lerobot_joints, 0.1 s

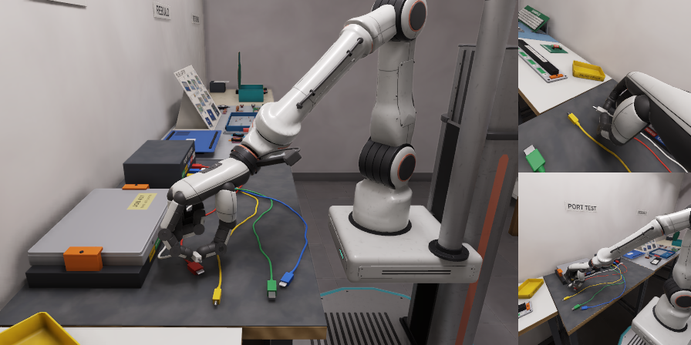R joints -36 -2 128 -135 0 153, 517 373 42, 14 33 -94, 90 35 25, 0, tips 24 54 154, 26 81 156, 9 64 89, -14 61 80, -31 60 72. Torso joints 314. Base. Camera 404 935 417, 0 -94 -35, -100 0 0
{"j1.pos": -35.7, "j2.pos": -1.7, "j3.pos": 128.0, "j4.pos": -135.0, "j5.pos": -0.4, "j6.pos": 152.9, "grip.pos": 0, "thumb_x.pos": 24.0, "thumb_y.pos": 53.6, "thumb_z.pos": 153.7, "index_x.pos": 25.9, "index_y.pos": 80.5, "index_z.pos": 155.6, "middle_x.pos": 9.2, "middle_y.pos": 64.0, "middle_z.pos": 89.3, "ring_x.pos": -14.2, "ring_y.pos": 60.6, "ring_z.pos": 79.7, "little_x.pos": -31.2, "little_y.pos": 59.7, "little_z.pos": 72.3, "t1.pos": 313.7, "forward.pos": 0.0, "left.pos": 0.0, "turn_left.pos": 0.0}

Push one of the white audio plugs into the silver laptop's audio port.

{"j1.pos": -38.6, "j2.pos": -5.1, "j3.pos": 134.6, "j4.pos": -131.0, "j5.pos": 15.4, "j6.pos": 154.2, "grip.pos": 0, "thumb_x.pos": 25.6, "thumb_y.pos": 65.5, "thumb_z.pos": 147.8, "index_x.pos": 28.0, "index_y.pos": 69.7, "index_z.pos": 150.1, "middle_x.pos": 9.2, "middle_y.pos": 64.0, "middle_z.pos": 89.2, "ring_x.pos": -14.3, "ring_y.pos": 61.0, "ring_z.pos": 79.2, "little_x.pos": -30.6, "little_y.pos": 59.7, "little_z.pos": 72.4, "t1.pos": 313.7, "forward.pos": 0.1, "left.pos": 0.1, "turn_left.pos": 0.0}
